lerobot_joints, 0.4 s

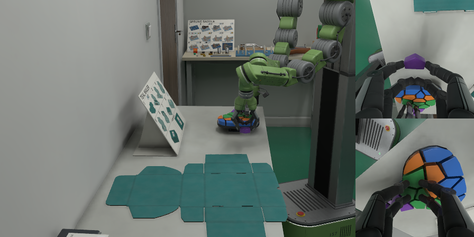R joints -43 13 25 71 111 143 130, 451 82 78, 13 -17 -98, 83 55 1, 17, tips 18 -17 146, 18 15 146, -18 15 146, -18 -16 146. L joints 14 16 37 51 134 144 -91, 548 269 88, -8 -21 -97, 92 -39 0, 38, tips 19 27 146, 18 -27 146, -18 -7 141, -18 8 141. Torso joints 724. Base. Camera 1328 1909 769, -26 -90 -34, -96 29 -3
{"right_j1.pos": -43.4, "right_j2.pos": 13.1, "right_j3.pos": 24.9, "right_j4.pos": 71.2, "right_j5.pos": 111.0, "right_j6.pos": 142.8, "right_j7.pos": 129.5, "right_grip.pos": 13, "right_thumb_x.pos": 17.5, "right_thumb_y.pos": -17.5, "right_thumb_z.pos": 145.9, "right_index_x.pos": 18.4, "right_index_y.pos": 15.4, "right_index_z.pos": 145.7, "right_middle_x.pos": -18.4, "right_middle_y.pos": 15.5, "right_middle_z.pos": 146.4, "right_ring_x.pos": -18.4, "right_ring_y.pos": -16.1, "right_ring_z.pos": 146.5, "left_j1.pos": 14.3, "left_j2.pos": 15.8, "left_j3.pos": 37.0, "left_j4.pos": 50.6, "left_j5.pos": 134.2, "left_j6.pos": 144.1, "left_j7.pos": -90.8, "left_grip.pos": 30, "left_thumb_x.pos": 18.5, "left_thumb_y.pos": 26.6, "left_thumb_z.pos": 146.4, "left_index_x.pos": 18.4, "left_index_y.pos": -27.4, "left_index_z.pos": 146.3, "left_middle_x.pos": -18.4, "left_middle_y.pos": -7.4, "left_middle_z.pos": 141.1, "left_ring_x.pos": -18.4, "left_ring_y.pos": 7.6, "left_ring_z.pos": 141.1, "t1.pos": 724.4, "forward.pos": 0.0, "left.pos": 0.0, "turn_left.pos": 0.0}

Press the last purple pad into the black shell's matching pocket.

{"right_j1.pos": -43.6, "right_j2.pos": 13.5, "right_j3.pos": 21.9, "right_j4.pos": 71.2, "right_j5.pos": 113.0, "right_j6.pos": 139.2, "right_j7.pos": 132.7, "right_grip.pos": 0, "right_thumb_x.pos": 18.6, "right_thumb_y.pos": -4.0, "right_thumb_z.pos": 141.4, "right_index_x.pos": 18.4, "right_index_y.pos": -3.6, "right_index_z.pos": 138.2, "right_middle_x.pos": -18.4, "right_middle_y.pos": -4.2, "right_middle_z.pos": 137.9, "right_ring_x.pos": -18.4, "right_ring_y.pos": 3.6, "right_ring_z.pos": 138.0, "left_j1.pos": 14.3, "left_j2.pos": 16.6, "left_j3.pos": 36.6, "left_j4.pos": 50.0, "left_j5.pos": 134.3, "left_j6.pos": 144.0, "left_j7.pos": -90.7, "left_grip.pos": 18, "left_thumb_x.pos": 18.5, "left_thumb_y.pos": 11.3, "left_thumb_z.pos": 141.2, "left_index_x.pos": 18.4, "left_index_y.pos": -5.5, "left_index_z.pos": 139.4, "left_middle_x.pos": -18.4, "left_middle_y.pos": -6.8, "left_middle_z.pos": 140.9, "left_ring_x.pos": -18.4, "left_ring_y.pos": 6.9, "left_ring_z.pos": 140.9, "t1.pos": 722.3, "forward.pos": 0.1, "left.pos": 0.1, "turn_left.pos": 0.0}
